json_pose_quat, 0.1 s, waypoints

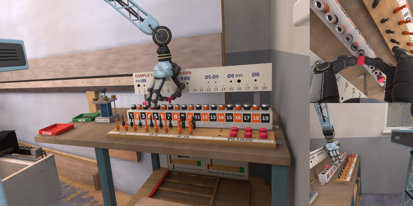R 584 -462 114, 1 -3 -100, -57 82 -3, 17, tips 0 -23 157, 30 95 176, 0 17 159, -30 94 176. Base. Camera -398 -556 311, 97 16 -20, 14 -98 -10
{"arm": {"position": [0.584, -0.462, 0.114], "rotation": [0.003, -0.298, 0.954, -0.015], "gripper": 0.017, "thumb": [0.000, -0.023, 0.157], "index": [0.030, 0.095, 0.176], "middle": [0.000, 0.017, 0.159], "ring": [-0.030, 0.094, 0.176]}, "base": [0.000, 0.000, 0.000]}

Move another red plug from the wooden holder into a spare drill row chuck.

{"arm": {"position": [0.582, -0.464, 0.105], "rotation": [0.003, -0.302, 0.953, -0.015], "gripper": 0.003, "thumb": [0.000, -0.009, 0.150], "middle": [0.000, -0.005, 0.146]}}
